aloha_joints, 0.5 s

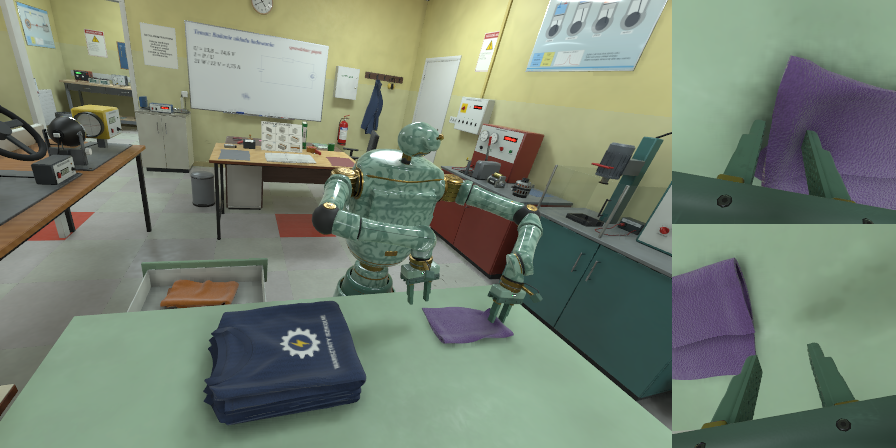R joints 97 29 -92 105 -127 92 49, 500 -68 878, 11 14 -98, 0 -99 -14, 45. L joints 96 49 -103 97 -117 72 31, 547 235 803, 14 -14 -98, 1 -99 15, 36. Torso joints 247. Base. Camera 1165 -594 1459, -87 28 -41, 25 96 13
[1.673, 0.847, -1.801, 1.694, -2.046, 1.264, 0.547, 0.33, 1.698, 0.512, -1.608, 1.834, -2.211, 1.613, 0.859, 0.41, 0.247, 0.000, 0.000, 0.000]

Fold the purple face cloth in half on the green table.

[1.702, 0.857, -1.813, 1.714, -2.064, 1.300, 0.545, 0.41, 1.698, 0.512, -1.608, 1.834, -2.211, 1.613, 0.859, 0.41, 0.247, 0.000, 0.000, 0.000]
